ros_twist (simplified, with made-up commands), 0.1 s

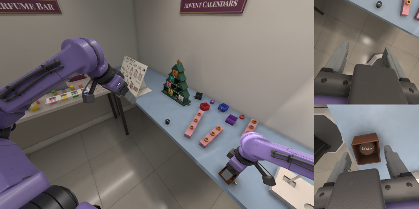R 457 -197 908, 0 0 -100, 81 -59 0, 72. L 439 299 1200, 45 -12 -88, -25 -97 0, 72. Base. Camera 130 33 1468, 72 30 -62, 38 -93 0

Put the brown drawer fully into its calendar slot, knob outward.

right_twist: {linear: {x: -0.015, y: -0.016, z: -0.012}, angular: {x: 0.03, y: -0.08, z: 0.00}}
right_gripper: {position: 0.072}
left_twist: {linear: {x: 0.000, y: 0.000, z: 0.000}, angular: {x: 0.00, y: 0.00, z: 0.00}}
left_gripper: {position: 0.072}
cmd_vel: {linear: {x: 0.000, y: 0.000}, angular: {z: 0.00}}
